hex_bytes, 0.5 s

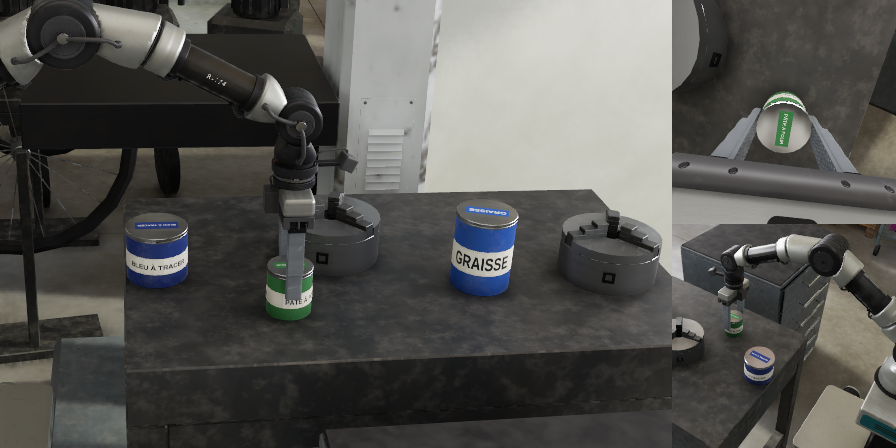R -26 843 1555, 0 100 0, 17 0 -99, 71. Camera 900, 2 43 90, 100 -6 0

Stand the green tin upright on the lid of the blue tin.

6C172C4BA800800800851
